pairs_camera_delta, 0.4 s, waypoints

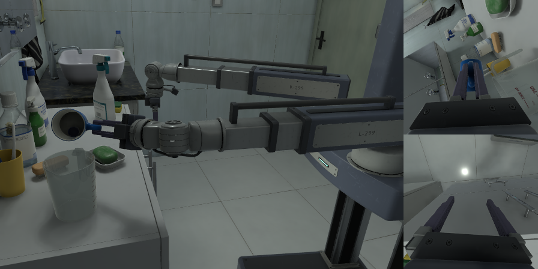R -192 -32 1373, -3 92 40, 12 40 -91, 80. L -261 -18 824, -85 -10 52, -11 99 2, 13. Camera 1350, 3 -92 -40

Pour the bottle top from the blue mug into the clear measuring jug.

R: position x=+0 y=+0 z=+0 | L: position x=+4 y=-7 z=-20 rotation rx=+13.9 ry=+1.2 rz=-4.2 grip=-13
